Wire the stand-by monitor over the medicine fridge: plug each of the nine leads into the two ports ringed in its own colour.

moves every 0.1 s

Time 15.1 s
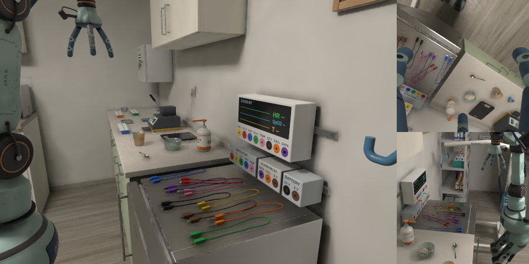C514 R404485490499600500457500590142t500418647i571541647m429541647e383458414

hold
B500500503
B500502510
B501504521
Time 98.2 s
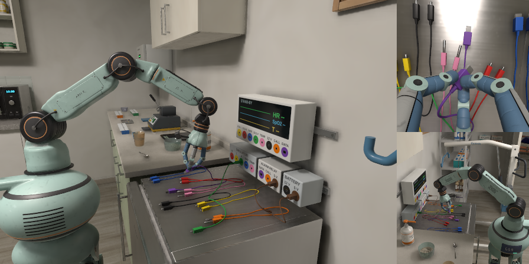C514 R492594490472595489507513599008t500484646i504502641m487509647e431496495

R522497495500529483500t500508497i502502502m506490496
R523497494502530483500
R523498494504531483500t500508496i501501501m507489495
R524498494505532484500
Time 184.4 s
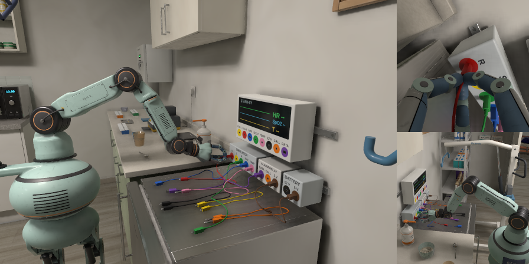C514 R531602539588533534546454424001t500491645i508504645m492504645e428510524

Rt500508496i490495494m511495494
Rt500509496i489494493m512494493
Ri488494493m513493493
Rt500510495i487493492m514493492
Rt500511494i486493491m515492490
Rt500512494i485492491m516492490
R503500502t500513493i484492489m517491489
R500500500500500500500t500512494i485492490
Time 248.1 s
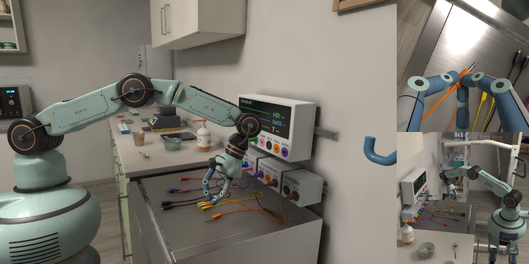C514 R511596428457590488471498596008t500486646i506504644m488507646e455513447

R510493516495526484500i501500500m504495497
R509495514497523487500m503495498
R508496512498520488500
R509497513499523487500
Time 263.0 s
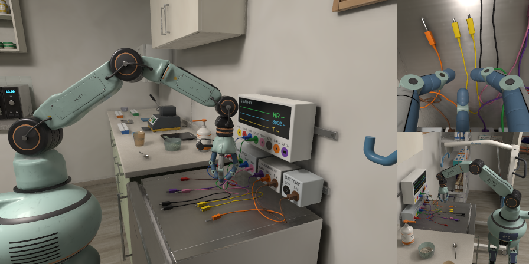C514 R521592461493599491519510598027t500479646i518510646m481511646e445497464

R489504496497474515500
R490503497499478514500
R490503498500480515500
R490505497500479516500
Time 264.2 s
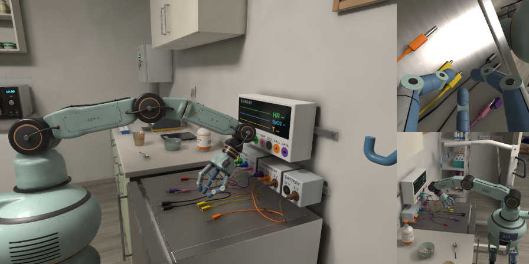C514 R506605456442575469428470562027t500479646i518510646m481511646e460533467

R499515500502495505500
hold
hold
hold
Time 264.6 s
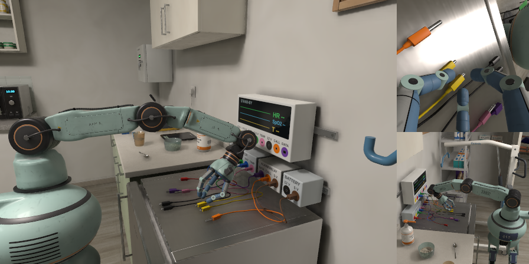C514 R506609456440573467426466558027t500479646i518510646m481511646e461538467

hold
R499505504500500501500t500501500i498499500m501499500
R497509508499500502500t500504499i494497498m506497498
R497511507t500501500i498499500m501500500
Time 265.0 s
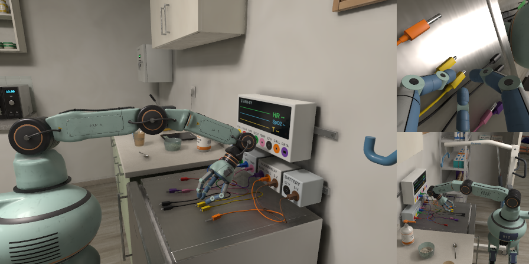C514 R505611459439572467427465559021t500481646i516509646m484509645e461541468

R499511503t500504499i494497498m505497498
R501509499t500500501i499500500m500500501
R502506497t500504499i495497498m505497498
R502504498t500503501i498499502m501499502
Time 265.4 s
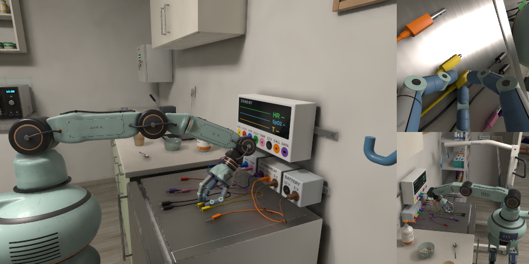C514 R506615458439572467427465559015t500483646i512507645m486508645e461545468

R501503500t500504500m502499501
Rt500503501i499499502m497502502
R500501500t500500499i499499498m502498498
Rt500503498i495497496m506495496
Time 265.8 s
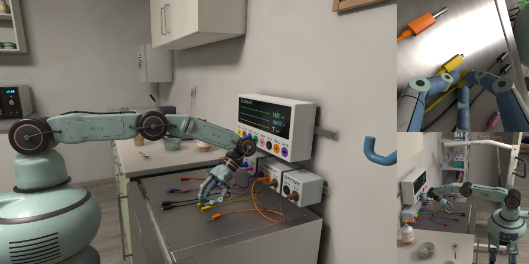C514 R506615458439572467427465559012t500486646i510506646m486509646e461546468

R500499500t500501499i497498497m506496497
R500493500t500503499i497498499
R500486500
R500483500t500504498
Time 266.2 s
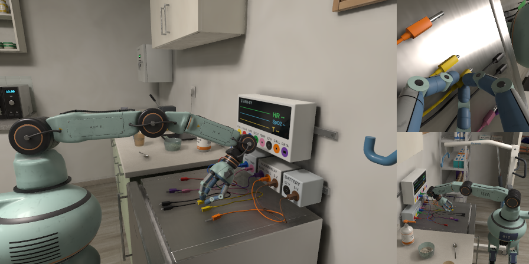C514 R506611458439572467427465559008t500486646i507504644m489508645e461544468

R500484500t500504498i499499499m503496498
R500490500i499499499m503495498
hold
Rt500504498
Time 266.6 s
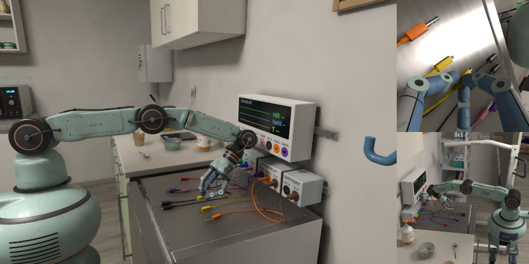C514 R506608458439572467427465559007t500486646i506503643m489508645e461541468

R500500500i499500500m504495498
Rt500505498
Ri498499499m504494497
R500498500500501499500m505494497
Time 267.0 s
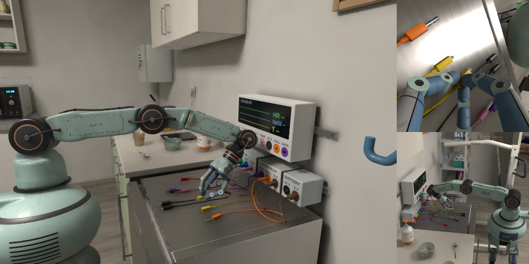C514 R506608458439572467427465559007t500486646i506503643m489508645e461541468

R500487500498505495500t500505498i498499499m505493497
R501475500495509490500
R504474501493515485500m505493496
R508479502492521480500t500506497m506493496
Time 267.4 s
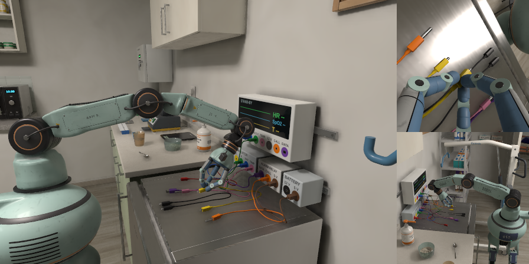C514 R507599459447580471434483574006t500486646i505503643m489508645e459527468

R511485503492524478500
R512489503492525479500t500507497i498499499m506492496
R513491504494527479500
R513493503496527479500m507491495
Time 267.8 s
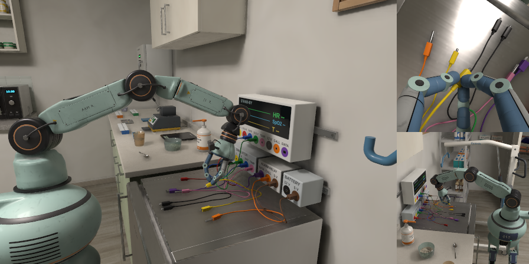C514 R513595460465591479467509594005t500486646i504502643m489508645e454513467

R513493503497527480500t500508496i497499498m508491494
R513494504498528481500t500509496m509490494
R514495504500529482500
R514495504501529482500i498499499m508490494
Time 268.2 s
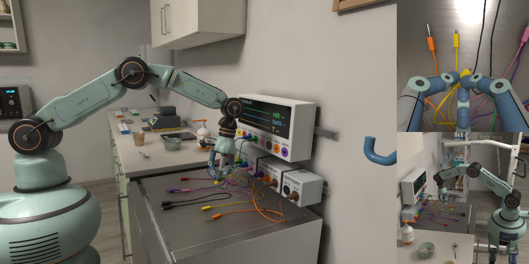C514 R519593462485598488513514598005t500487646i503502642m489508645e449503465

R513495503503529483500
R512495503504529484500
R510496503505525487500t500507497i501500501m506490495
R508497503505519490500t500506497i502501502m505491495
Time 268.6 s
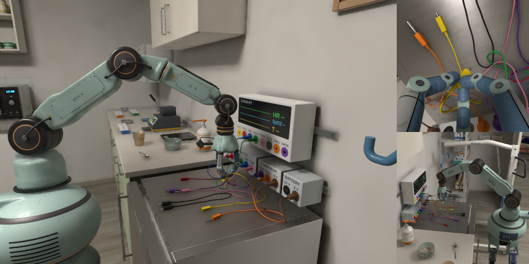C514 R524591464501600495549503587005t500487646i504502642m489508645e444495464

R505498501503511494500i503502502m505491496
hold
Ri501501500
Ri498498498m505492496
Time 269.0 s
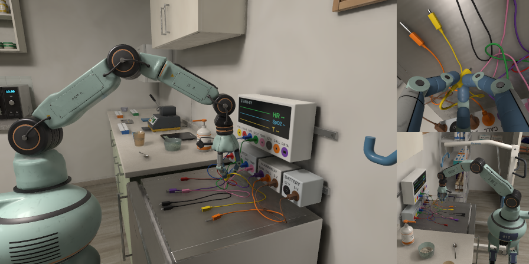C514 R526591464506600498558498582007t500486646i506504644m489507645e443494464

B501500500
B507500500
Ri498499499m506491495 B518500500
Rt500507497i499500500m506490495 B531500500
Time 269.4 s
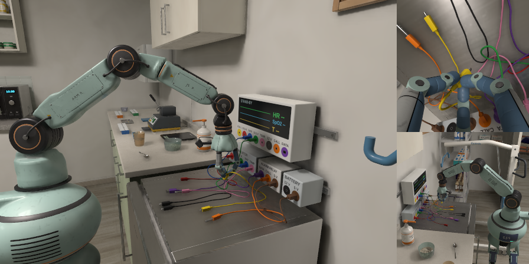C514 R524591468506600498557498582005t500486646i504502642m489507645e441494467

B544500500
B553500500
B558500500
B562500501
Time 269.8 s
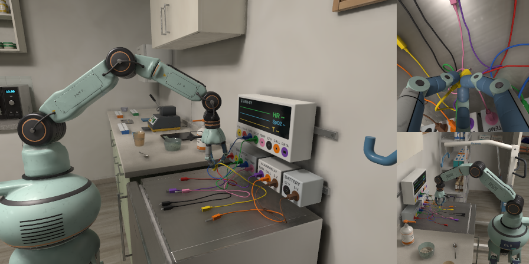C514 R515591491506600498557498582005t500486646i504502642m489507645e433494487

Rt500508496i499500500 B562500501
Rm507490494 B561500500
Ri499499499 B555500500
B547500500
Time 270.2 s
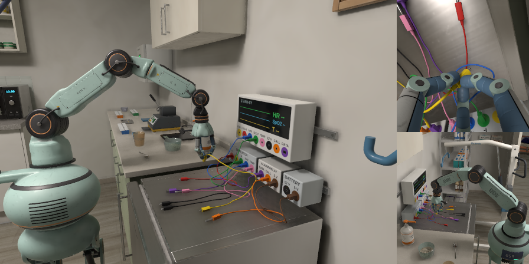C514 R505591515506600497557499582005t500486646i504502642m489507645e424494512

B536500500
B524500500
B512500500
hold
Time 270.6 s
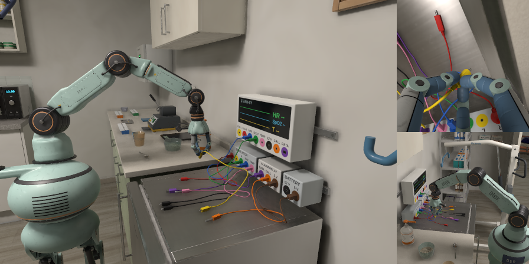C514 R502591524506600497557499582005t500486646i504502642m489507645e419494523

hold
hold
hold
Rt500509495i500500501m507489494
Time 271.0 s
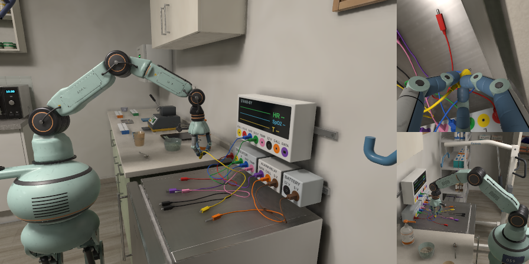C514 R502591523506600498557498582005t500486646i504502642m489507645e419494522

hold
hold
R503501500502508497500
R507501502505517493500
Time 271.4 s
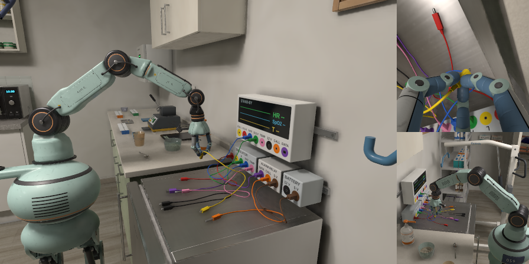C514 R503591523509600499564495577005t500486646i504502643m489507645e419493522

R510502502508523490500
R512502502510527489500
R513503502512529488500
R513503503514529489500i498499498m508489493
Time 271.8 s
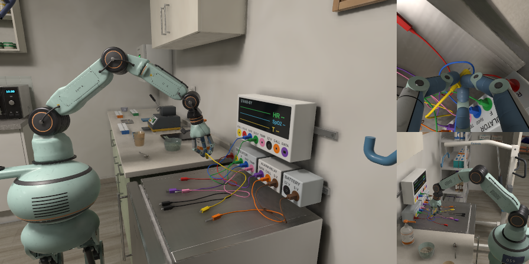C514 R509592524525597506584476548005t500486646i504502643m489507645e417490521

R512503503515528490500t500509496
R512503502516528490500
R513503502518527491500
R513503503519526491500
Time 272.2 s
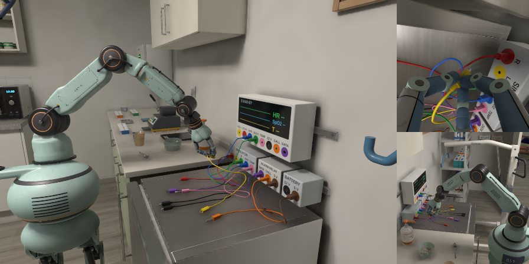C514 R515593526542589515590457501005t500486646i503502642m489507645e416489520

R513503503519523492500
R512503503518520494500
R511503502516517495500
R511503502516516495500
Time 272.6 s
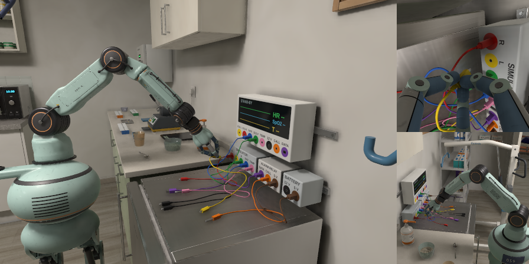C514 R521594527558579521578455457004t500486646i503502642m489507645e417490519

R512503503516514495500
R514503503515513495500
R518506504514511495500
R521508505512508494500
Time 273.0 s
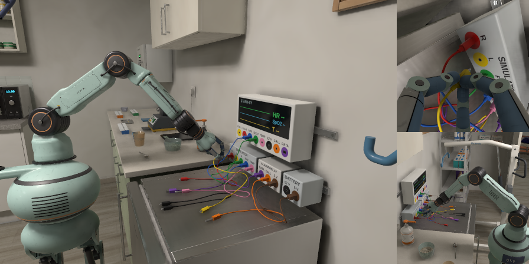C514 R527596528566571525567460437004t500486646i503502642m489507645e421495518

R519509503507505496500i500499500
R515507501503502498500
R508504501
R503501500501500499500i496498498m510494495
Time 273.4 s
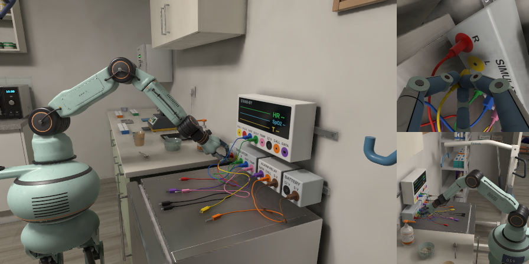C514 R533599529570566527562463431005t500486646i504501642m489507645e425500517

hold
hold
Rt500505498i500501501m506494497
hold
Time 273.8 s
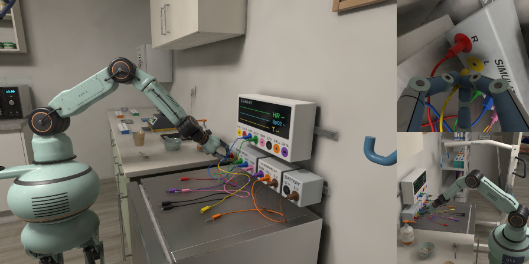C514 R533599529570566527562463431004t500487646i503502642m490509646e425501517

hold
R502500502501501497500i500500499
R504500503502502494500
R505501502503503492500
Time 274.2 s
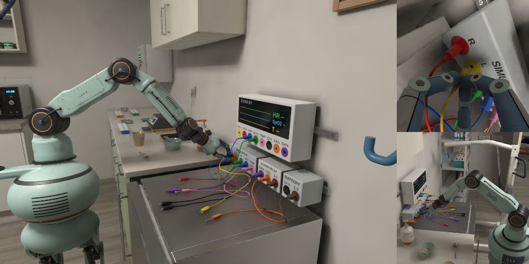C514 R535599530574561527558461429004t500487646i504502642m491509646e425501518

R505501501503503492500
R505502501502502495500
R504502500t500505498i501501501m503495497
R503502500t500504499i502501502m502496498
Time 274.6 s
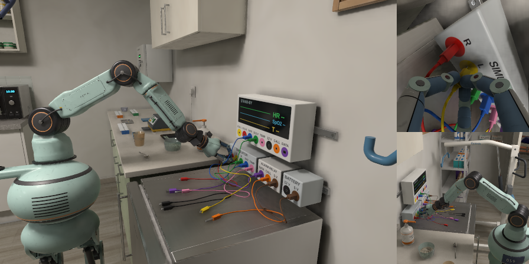C514 R536600530578556527554459427004t500487646i504502642m491509646e426503518

R503501500t500505498i501501501m503495497
R503501501i499500500m505494497
R502500502t500507497i497498499m506493496
Rt500508497i496498498m508492496
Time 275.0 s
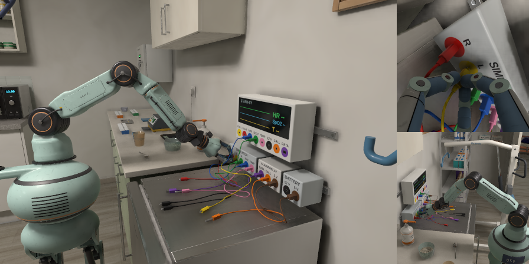C514 R537600530578556527554459427004t500487646i504502643m490509645e427504518

Rt500509496i495497497m509492495
Ri495497497
Rt500509495m510491494
hold
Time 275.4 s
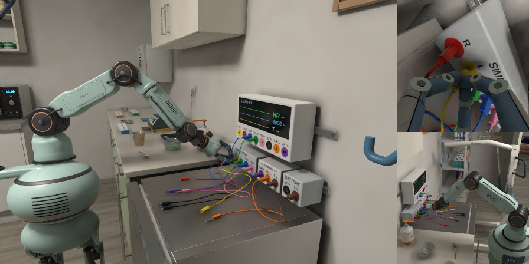C514 R537600530578556527554459427003t500488646i503502642m491509645e427504518

hold
R501500501t500510495i494497496m510491493
R501500502m511491493
hold
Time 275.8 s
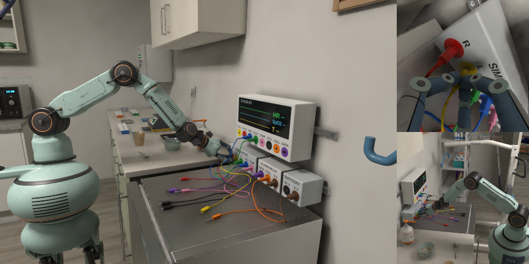C514 R537600530579556527554459427003t500488646i503502642m491509645e427504518

R502501500i495497497
R502501499m510490493
R502501499
R502501500
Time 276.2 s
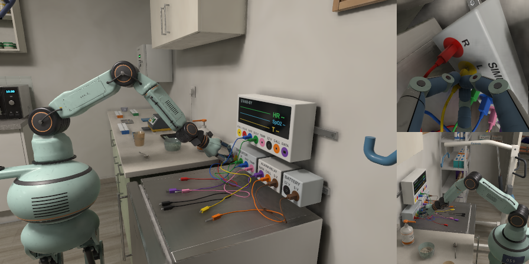C514 R537600530579556527554459427002t500488646i503501642m491509645e427504518

R502501501
R501501502
R501501503
R502501502
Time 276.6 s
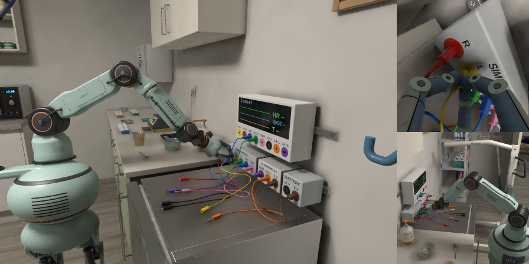C514 R537600530579556527554459427002t500488646i502501642m492509645e427504518

hold
hold
R503501501
hold
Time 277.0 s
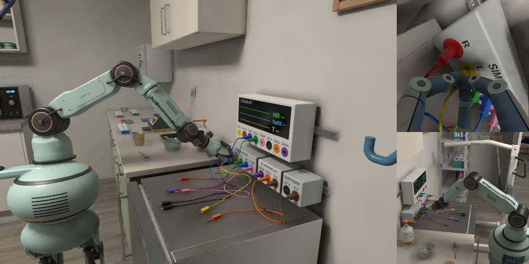C514 R538600530578556527554459427000t500489645i501501641m492509645e427504518

hold
hold
R501500500
R501500499
R501501500
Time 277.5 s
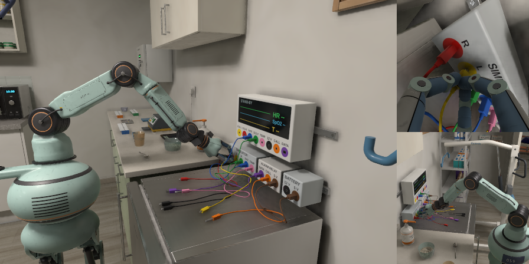C514 R538600530578556527554459427000t500489645i501501641m492509645e427504518

R501501502
hold
R501500503
R501500502
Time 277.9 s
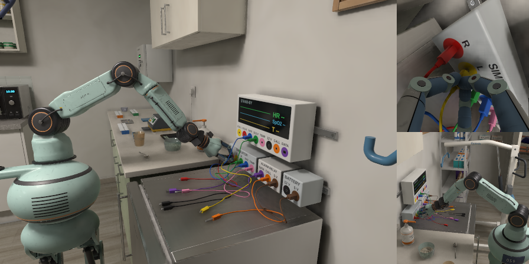C514 R538600530578556527554459427000t500489645i501501641m492509645e427504519

Rm509489494
R502500500
R502500499
R502501500
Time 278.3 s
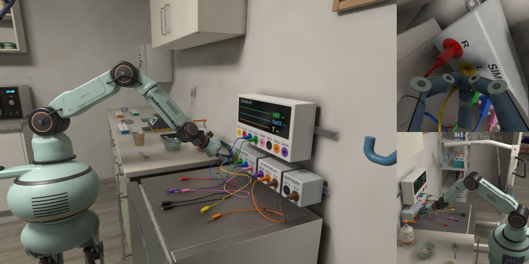C514 R538600530578556527554459427000t500489645i501501641m492509645e427504518

R502501502
hold
hold
hold
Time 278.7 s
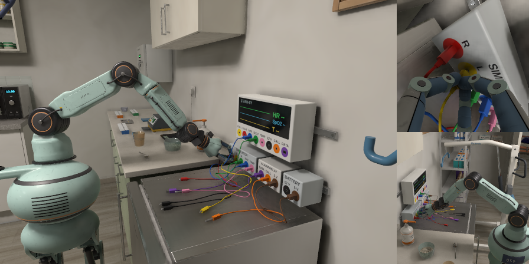C514 R538600530578556527554459427000t500489645i501501641m492509645e427504518

R500500500
R499500500
R499500500
Rt500506498i500500501m505490496
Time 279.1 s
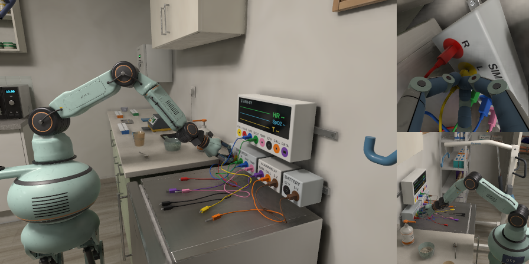C514 R538600530579556527554459427000t500489645i501501641m492509645e427504518

Rt500503499i503502502m502492497
hold
Rt500503499i503502502m501493498
Ri503502502m501494498
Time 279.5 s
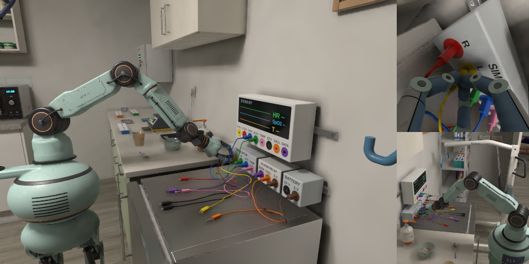C514 R537600530578556527554459427003t500488646i503502643m491508646e427504518

hold
Rm501495499
Rt500502499m501497499
Rt500501500m500499500
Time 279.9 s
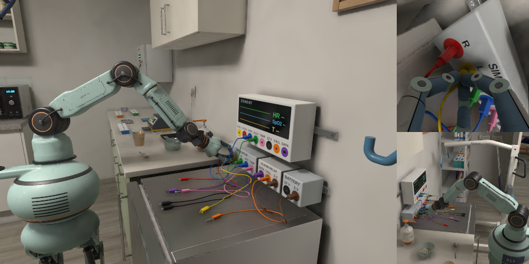C514 R537600530578556527554459427005t500487647i505503644m490508646e427504518

Rt500499500m499500500
Rt500496500i502501500m497501500
Rt500494500i505502500m495502500
Rt500493500i509505501m493503500
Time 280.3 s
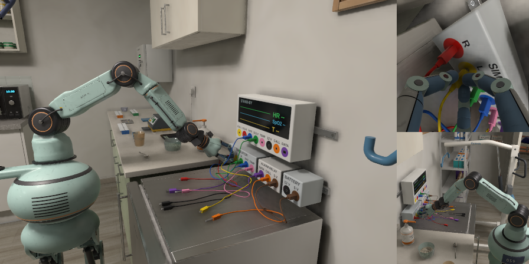C514 R537600530578556527554459427012t500483647i508504644m488509646e427504518

Rt500496500i509505502
Rm497500501
R499500500500500499500i504503502
R494504498503499493500i502502501
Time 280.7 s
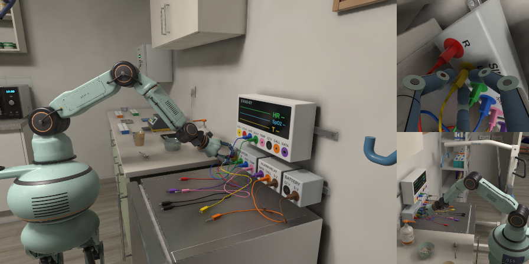C514 R537600530579554527554458427022t500480647i516509646m483510647e427504518

R490508496505497487500
R489510494506497484500
R490509494506498484500
R493506496504499489500
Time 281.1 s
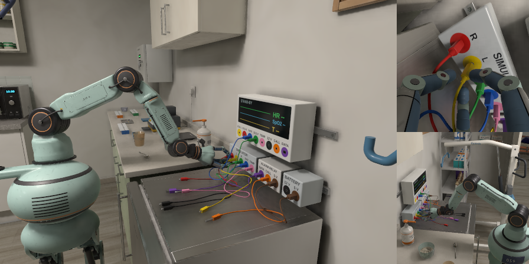C514 R533603528588534534547454425023t500480647i516510647m484510647e430509515

Rt500501500
R499500500
Rt500505500i496497500m505497500
Rt500505500
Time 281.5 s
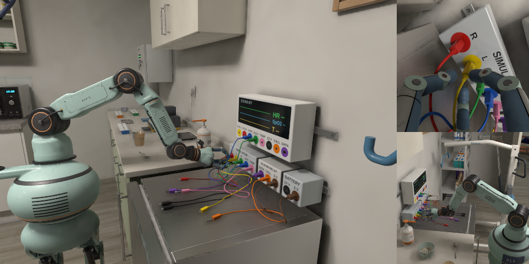C514 R532603528588532534546453425019t500483647i515509647m485509647e431511515

Rt500505500i496497500m505497500
Rt500505500i495497500m505497500
Rt500501500i498499499m503498499
Rt500506497i492495496m509495495
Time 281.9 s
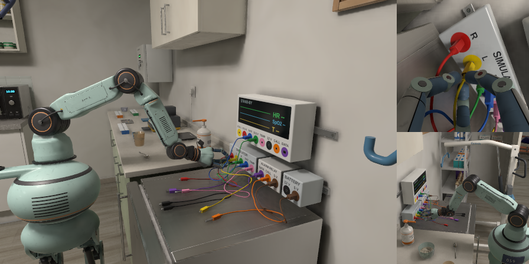C514 R532603528588532534546453425008t500488647i511506646m490506647e431511515

Rt500503499i496498498m504497498
R501497500t500508496i490495495m510494494
R502495501t500503499i495498498m505497498
R504496502
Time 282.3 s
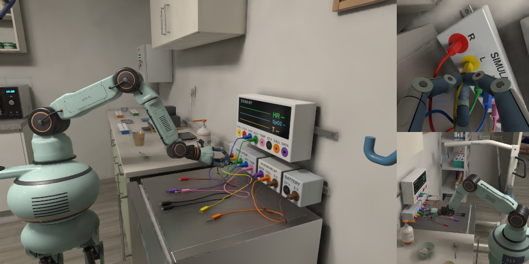C514 R533602528588532534546453425001t500491645i508504645m493504645e430510515

R506498503
R507499503
R508500503
R510500504
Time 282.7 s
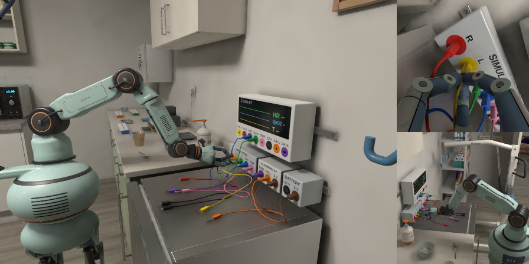C514 R534602529588532534546453425001t500491645i508504645m493504645e430510515

R510501504
Rt500503499i496498498
Rt500504499i495498498m506497497
R507500504t500505498i494497497m507496496
Rt500506497i493497496m508496495
Ri492496496m509495495
Rt500507497i491495495m510494494
